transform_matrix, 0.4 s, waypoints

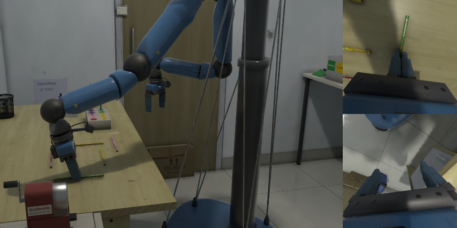R 363 -139 41, 0 0 -100, 32 95 0, 94. L 345 638 20, -21 -14 -97, -54 84 -1, 6. Base. Camera -309 1665 576, 30 -91 -28, -95 -31 1
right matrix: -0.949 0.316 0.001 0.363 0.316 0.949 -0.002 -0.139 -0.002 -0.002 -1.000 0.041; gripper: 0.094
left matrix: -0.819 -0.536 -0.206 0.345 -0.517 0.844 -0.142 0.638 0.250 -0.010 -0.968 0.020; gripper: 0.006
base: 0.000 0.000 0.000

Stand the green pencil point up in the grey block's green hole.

right matrix: -0.949 0.316 0.001 0.363 0.316 0.949 -0.002 -0.139 -0.002 -0.001 -1.000 0.041
left matrix: -0.949 -0.291 0.117 0.386 -0.310 0.931 -0.195 0.531 -0.052 -0.221 -0.974 0.072; gripper: 0.000
